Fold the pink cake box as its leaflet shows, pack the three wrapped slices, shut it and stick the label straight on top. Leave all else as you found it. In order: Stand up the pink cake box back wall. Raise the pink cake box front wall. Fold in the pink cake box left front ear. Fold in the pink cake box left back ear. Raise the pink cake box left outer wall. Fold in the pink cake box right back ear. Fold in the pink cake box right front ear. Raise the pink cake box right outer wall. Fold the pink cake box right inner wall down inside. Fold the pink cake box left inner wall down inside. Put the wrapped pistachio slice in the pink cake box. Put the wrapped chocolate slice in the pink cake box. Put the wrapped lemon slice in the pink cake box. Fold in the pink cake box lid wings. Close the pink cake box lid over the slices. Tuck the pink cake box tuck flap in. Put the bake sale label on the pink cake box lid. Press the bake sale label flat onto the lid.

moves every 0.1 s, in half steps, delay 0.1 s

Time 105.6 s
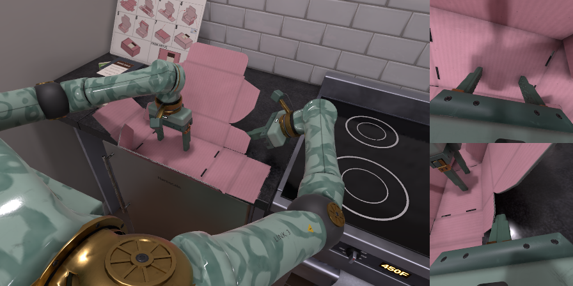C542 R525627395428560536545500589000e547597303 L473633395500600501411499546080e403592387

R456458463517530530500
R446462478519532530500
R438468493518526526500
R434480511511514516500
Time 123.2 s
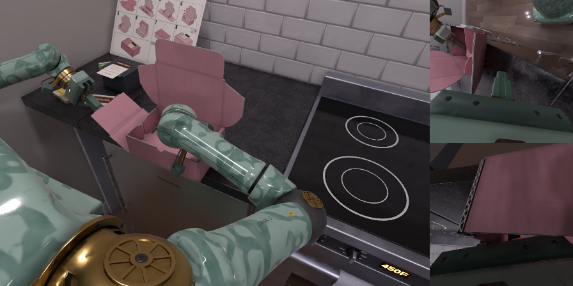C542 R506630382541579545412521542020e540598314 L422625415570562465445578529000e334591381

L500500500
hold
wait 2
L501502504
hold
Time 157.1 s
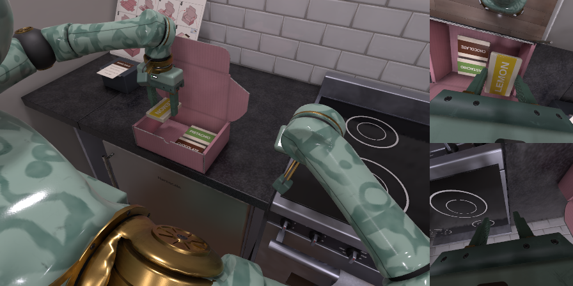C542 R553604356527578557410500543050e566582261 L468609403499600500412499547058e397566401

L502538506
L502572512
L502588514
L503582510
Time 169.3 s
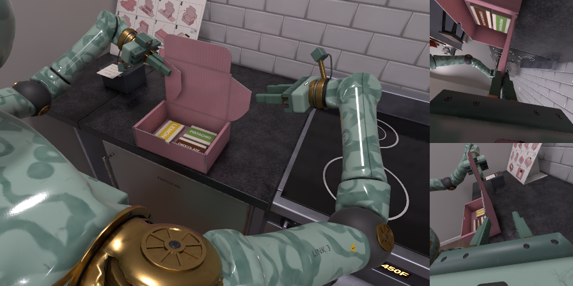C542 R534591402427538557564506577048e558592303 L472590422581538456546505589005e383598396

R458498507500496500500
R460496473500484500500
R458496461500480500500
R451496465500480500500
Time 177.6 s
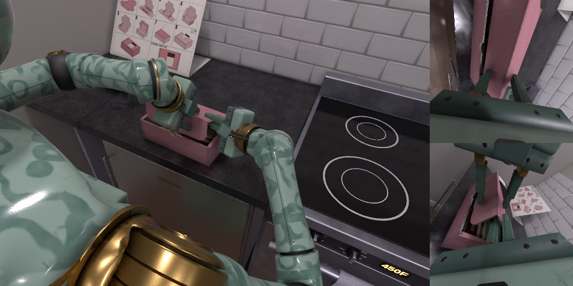C542 R497606389435518573518409538006e540625283 L488606388530578555538437568043e412578395

R494520489522498489514 L494524494525500486500
R499514492513500496500 L497516497516500491500e497528497
R506506492505500503510 L499506498505500496497
R515504489499500504500 L502500499502500499506
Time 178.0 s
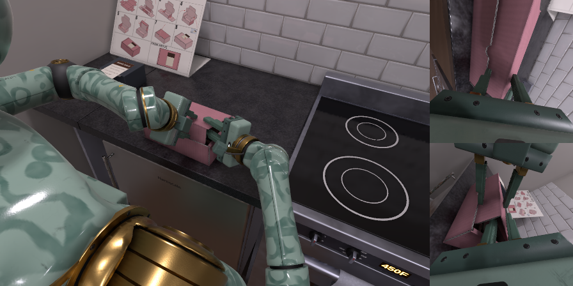C542 R497609387435513575514405528028e536629279 L488609387534569564533427560041e411582395

R522502483 L500500500500500500490
R524502478
R527498473 L500500500500500500509
R546496458e513488456
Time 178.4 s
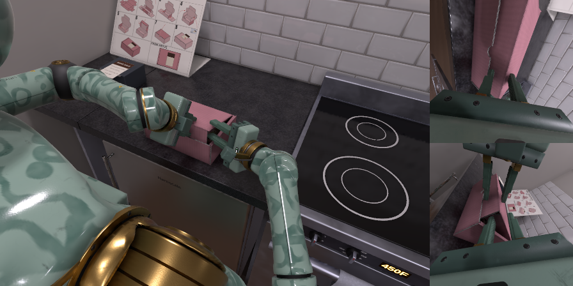C542 R502609382435512575516406529028e538627273 L488609387534569564533427560037e412582395

R560494445
R544494459
R516498484
hold
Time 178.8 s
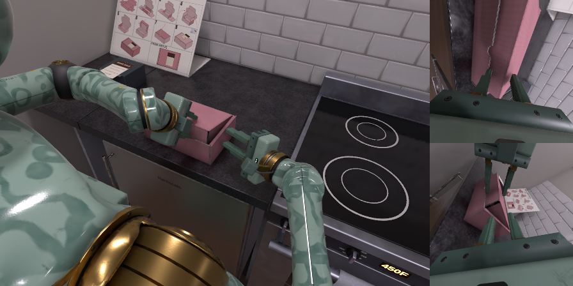C542 R511608375435512575516406529028e541625265 L488609387534569564533427560041e412582395

hold
R499498498
hold
hold
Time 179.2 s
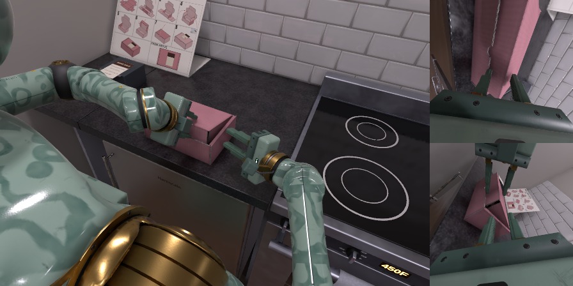C542 R511608375435512575516406529028e541625265 L488609387534569564533427560041e412582395

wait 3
R500500500
hold
R500500500
R500500500
hold
R500498500497500499495 L498502501500500500527
R508488504484504488500 L496508501496500501500
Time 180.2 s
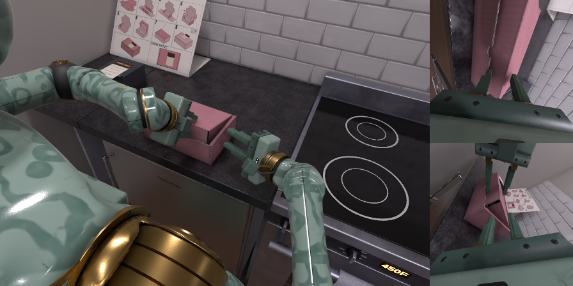C542 R511608375435513575515406530023e541624266 L488609387534569564533427560059e411582395

R518476509467508477494 L494516500493500504500
R525470511457510472500e583406537 L492526494484500509500
R528470510456512472495e570406549 L489534487473502515500
R528470510457512472500e555410560 L491536486471500515500
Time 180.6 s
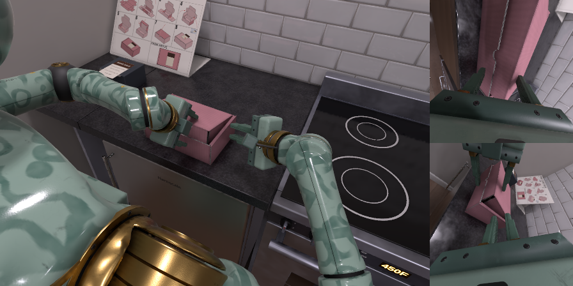C542 R516603377445544571502416554012e557607273 L486614386530578555538437568068e410584395

R528470508460512473500e541418563 L493536490473500515500
R518480503474508483500 L496532495482500510500
R506490500 L499528498491500505500
R499498498499500498500 L499518498
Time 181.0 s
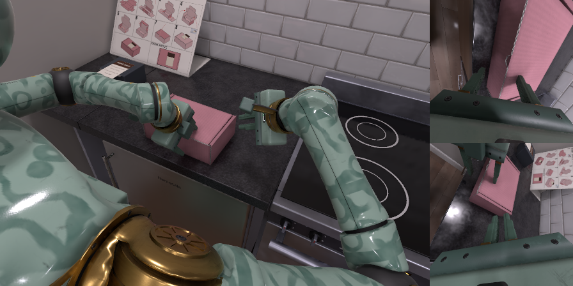C542 R520599378456564563495428570012e562596281 L486620385524586545542449575068e410587394

hold
R501500502
hold
hold
hold
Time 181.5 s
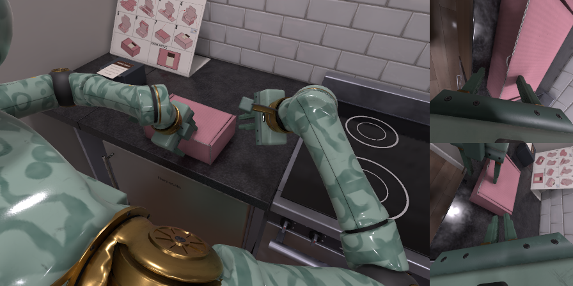C542 R520599378456564563494428569012e562596281 L486621385525585546541447574069e410587394

R501498502
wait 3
L501484502
R496500508497500499497 L494454506494500502481
R479498534487504493500 L464424524501500497500
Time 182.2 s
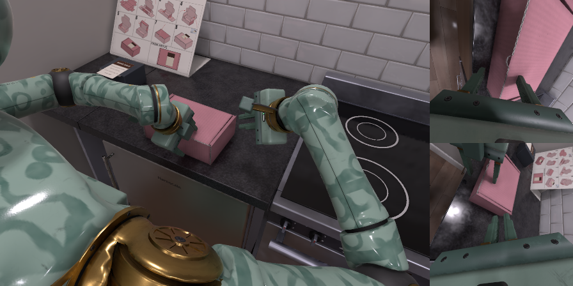C542 R520599379456564563494428570008e562596282 L485617386524586545542449575053e410583395

R459498563479506486500 L425416543509500495487e429446533
R446496582473508481500 L402426562513498496500e403458533
R447496584471508480492 L394446576515496500500e390476524
R450496581471508480500 L389472588515492501500e378500513
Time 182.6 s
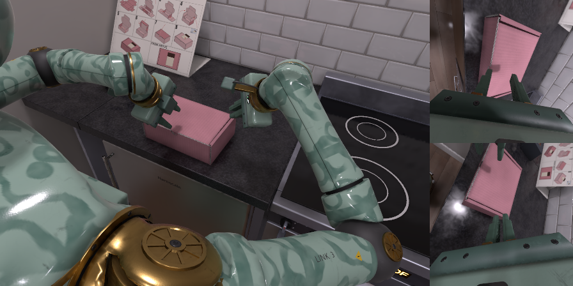C542 R512599392465577553491441580000e556588308 L470603395526582551540443572040e391575402

R453496576473508481500 L385492599516488503500e372520501
R469496548483504486500 L381506603516488505500e374532487
R488498516 L382506605517488507497e380532477
L385506601517488507500
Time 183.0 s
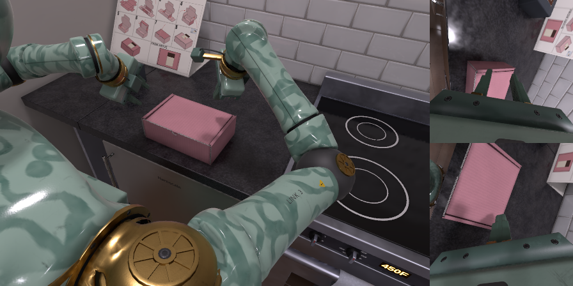C542 R504598405477588541488456589000e548580324 L446602416520577561536437568039e365581400

L386504603516488505500
L382506605516488505500
L380506605518488505500
L383504602518488505500
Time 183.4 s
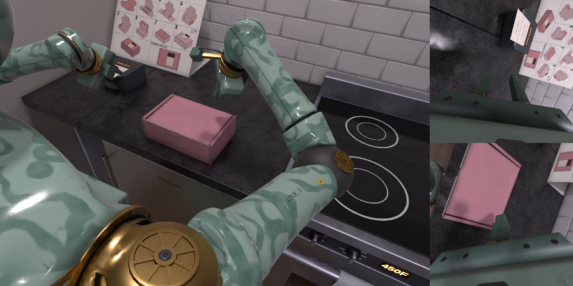C542 R504599405477588541488455589000e548580324 L421603438512570570533431564037e343583391

L392502595516488505500
L431502562510492505500
L474500523
L498498501502500499500
